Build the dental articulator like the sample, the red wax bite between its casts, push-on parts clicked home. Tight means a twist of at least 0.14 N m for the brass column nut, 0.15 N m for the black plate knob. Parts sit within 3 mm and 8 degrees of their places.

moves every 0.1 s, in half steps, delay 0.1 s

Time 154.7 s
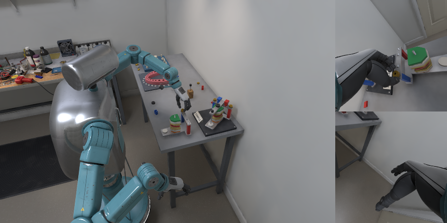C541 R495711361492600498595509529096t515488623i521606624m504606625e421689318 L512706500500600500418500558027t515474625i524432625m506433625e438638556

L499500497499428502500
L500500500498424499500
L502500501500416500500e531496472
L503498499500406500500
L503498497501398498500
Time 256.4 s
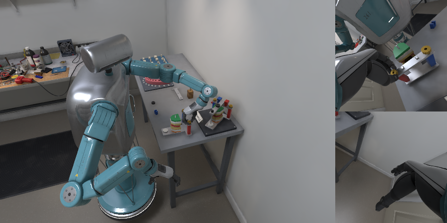C541 R485711375491600500599509506096t515488623i521606624m504606625e403688351 L521709473500600499596500528012t516467624i525440625m506440625e491655518

Lt499486495i498508497m500508497
Lt499490497i498506498m500506498
L500498500t500496499i499502499m500502499
L498498499t500501500i501500500m500500499
Li500499500m500499500
Lt500501500i500498500m500499500
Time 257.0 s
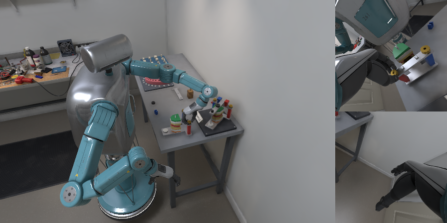C541 R485711375491600500599509506096t515488623i521606624m504606625e403688351 L521709473500600500596500528016t515469624i525438625m506438625e491655518

L500492500500498500500t500501500i500498500m500498500
L499488502500492500500t500504500i500495500m500494500
L499486502500474500500t500505500
L500490500500452500500t500504500i499497500e507496566
L499494502500426500500m500499500e505500597
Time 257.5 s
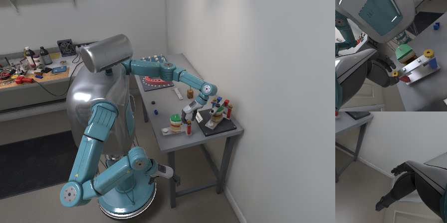C541 R485711375491600500599509506096t515488623i521606624m504606625e403688351 L521707473501600500589499546026t515474624i525433625m506432625e492654526

L499498502500406500500i499499500
L497500501497394501500e489502624
L497500501497392501500
L499500502497396501500
L498500499498400499500e479456569
